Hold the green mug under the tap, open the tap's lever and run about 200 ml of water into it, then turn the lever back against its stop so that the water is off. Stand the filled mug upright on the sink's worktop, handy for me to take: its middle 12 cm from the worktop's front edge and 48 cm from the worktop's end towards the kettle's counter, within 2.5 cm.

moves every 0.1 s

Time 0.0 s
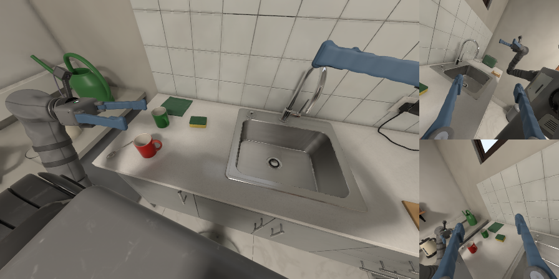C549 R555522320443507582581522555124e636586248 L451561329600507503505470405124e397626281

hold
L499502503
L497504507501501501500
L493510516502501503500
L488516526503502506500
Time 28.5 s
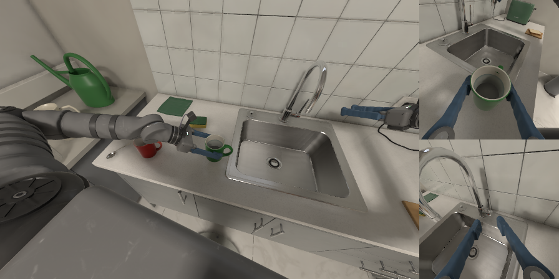C549 R640587367473550582595500532038e639587238 L506615339582556515517500402077e373561313

L446506485500505500500
L457514489
L472521493
L485525497
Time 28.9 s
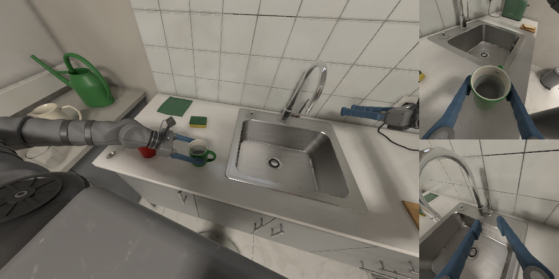C549 R640587367473550582595500532038e639587239 L491619335582556511513501401077e364554299

L494524499
L498518500
L499512500
hold
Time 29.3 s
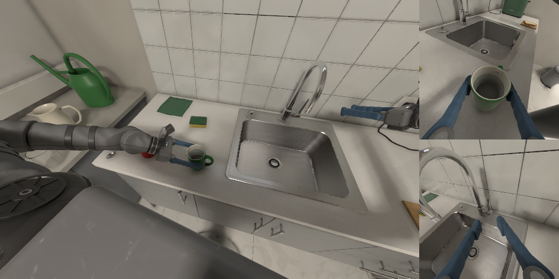C549 R641589362473550582595500531038e641589233 L491627330582556511512500401077e366557296

hold
hold
L499501500500501500540
L499501500500501500540
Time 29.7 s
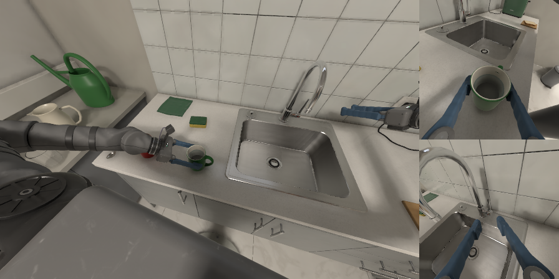C549 R640587367473550582595500532038e639587239 L489626335582556511513500401077e365556300

L500501500500500500540
L500501500500500501540
L500501500500500501540
L499501500500500501528
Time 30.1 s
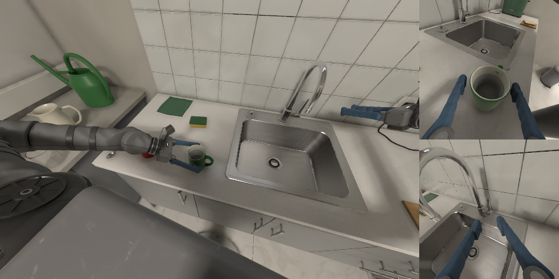C549 R640587367473550582595500532038e639587239 L489626335582556510512500401117e365556300

hold
hold
L500500500
hold
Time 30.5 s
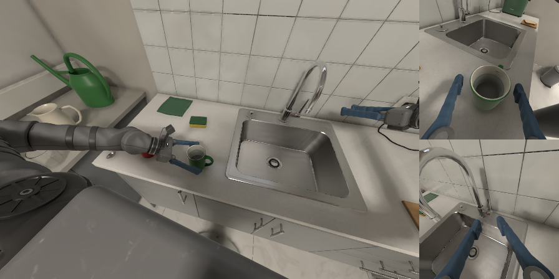C549 R640587367473550582595500532038e639587239 L489627335582556510513500401123e365556300

L500499500
L497496500
L492492499
L482484498
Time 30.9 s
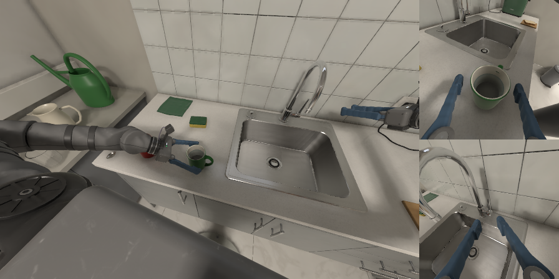C549 R640587367473550582595500532038e639587238 L488626335582556511513500401123e364555299

L474475497
L465464496
L461457495e482478443
L462455495
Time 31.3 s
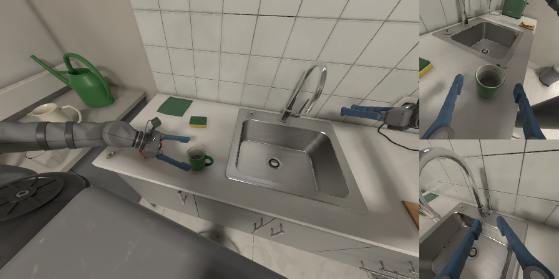C549 R640587367473550582595500532038e639587238 L478616334582557511513500401123e359548286

L468459495
L477468496
L485478497
L492488499
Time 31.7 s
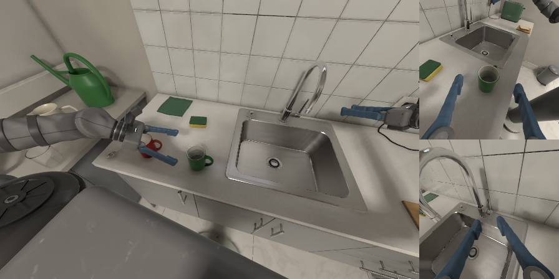C549 R640587367473550582595500532038e639587239 L469604332582556511513500401123e356544271

hold
hold
hold
L500500500
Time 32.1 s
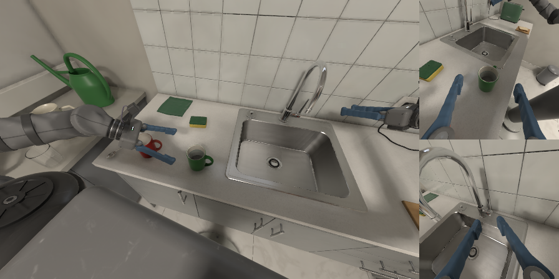C549 R640587367473550582595500532038e639587239 L468603332582556511513500401123e356544270

hold
hold
hold
hold
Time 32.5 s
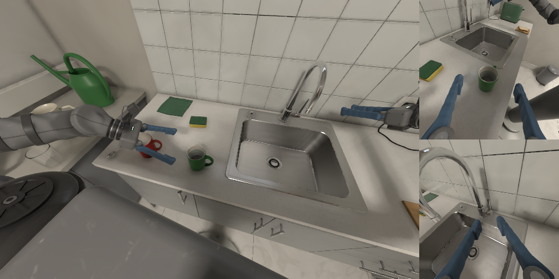C549 R640587367473550582595500532038e639587239 L468603332582556510513500401123e356544270

hold
hold
hold
hold
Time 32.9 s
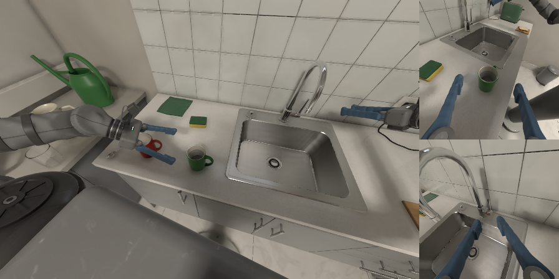C549 R640587367473550582595500532038e639587239 L468603332582556511513500401123e356544270

hold
hold
hold
hold
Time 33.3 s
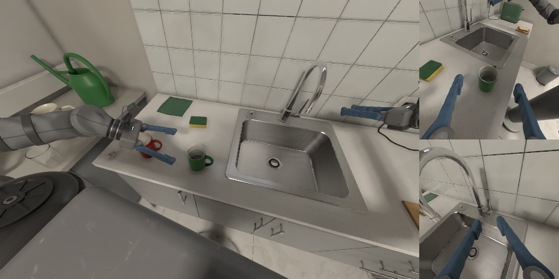C549 R640587367473550582595500532038e639587239 L468603332582556511513500401123e356544270

done
